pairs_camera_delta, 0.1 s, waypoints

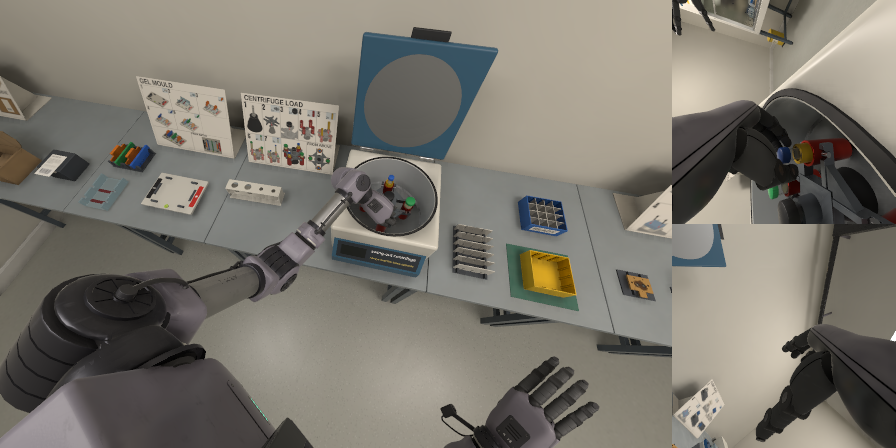R 394 304 449, 90 -21 37, 0 -86 -51, 96, tips 15 -12 123, 26 105 124, 5 106 125, -16 106 122, -40 102 103. L 173 -33 839, 50 2 86, -54 -78 33, 26, tips 15 -26 124, 22 -67 125, 5 -67 125, -12 -41 62, -27 -38 56. Base. Camera 930, 0 -43 -90

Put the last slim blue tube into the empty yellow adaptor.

R: rotation rx=-0.1 ry=-0.2 rz=+0.4 index index_x=+0 index_y=+0 index_z=+0 ring ring_x=+0 ring_y=+0 ring_z=+0 | L: position x=+0 y=+0 z=+0 grip=-1 thumb thumb_x=+0 thumb_y=+0 thumb_z=+0 index index_x=+0 index_y=+0 index_z=+0 middle middle_x=+0 middle_y=+1 middle_z=+0 ring ring_x=+0 ring_y=+1 ring_z=+3 little little_x=+0 little_y=+1 little_z=+3 | base forward=+0 left=+0 turn_left=+0.0
